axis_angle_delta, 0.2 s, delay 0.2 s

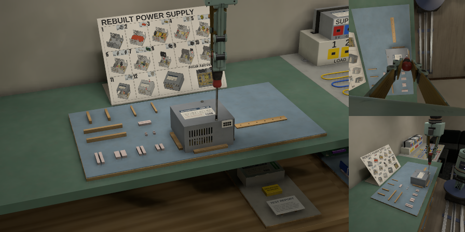R 895 -93 281, -1 -1 -100, -14 99 -1, 30. Base. Camera 914 1264 816, 7 -89 -46, -100 -6 -3

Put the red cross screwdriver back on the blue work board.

position: -0.2 -0.3 1.8; rotation: -0.05 -0.06 1.00 5.5; gripper: 2.1
base: 0.0 0.0 0.0
